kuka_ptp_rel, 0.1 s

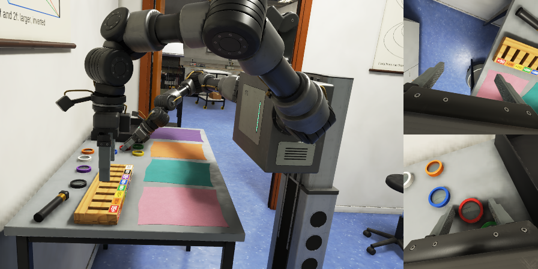R joints 96 72 -121 117 -30 -41 -57, 551 -461 16, 70 -9 -71, -13 -99 0, 73. L joints 129 32 -128 90 -75 33 141, 560 327 213, 0 0 -100, 0 -100 0, 110. Torso joints 687. Base. Camera 499 1008 464, -19 -95 -25, -98 18 9

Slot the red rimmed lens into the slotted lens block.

R: PTP_REL {A1 0.05, A2 0.01, A3 0.04, A4 0.01, A5 -0.08, A6 0.03, A7 0.05}
R: GRIP(68.0)
